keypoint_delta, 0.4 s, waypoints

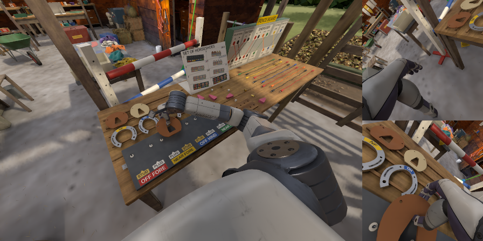R -89 497 446, -1 100 1, -56 -1 83, 42, tips 16 17 124, 24 75 126, 6 74 126, -10 43 56, -22 41 51. L -599 377 99, 0 100 0, 24 0 -97, 96, tips 15 12 123, 21 -106 124, 4 -106 125, -13 -107 122, -28 -104 102. Base. Camera 1424, 0 75 67, 100 0 0

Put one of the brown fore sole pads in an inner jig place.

R517511449493499510509501485t501518496i499492499m500491498r500499500l501500500 L500500500500500500500500500
